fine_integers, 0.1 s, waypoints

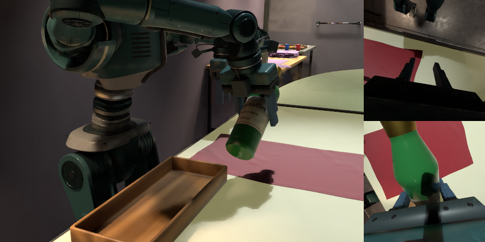R 481 -144 138, 15 31 -94, 98 -18 10, 62. L 290 129 110, 0 0 -100, -3 100 0, 46. Base. Camera 720 -952 363, -45 85 -27, 88 47 0
48070,-14422,13761,-22638,-19156,-4803,6159,29020,12861,10988,414,-31397,3,4643,0,0,0

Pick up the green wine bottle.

47062,-11054,13051,-23233,-20911,-2096,5170,28947,12926,10950,440,-31366,146,4643,-1,26,6
